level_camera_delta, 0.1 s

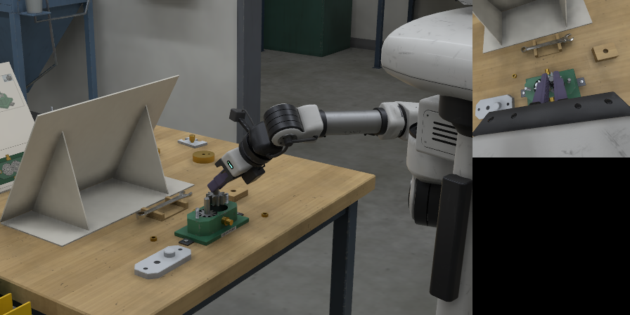R -38 587 1523, -58 70 42, 59 0 81, 11. Base. Camera 683, 0 33 94, 100 0 0

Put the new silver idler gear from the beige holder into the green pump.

R501501501500500500489 B500500500
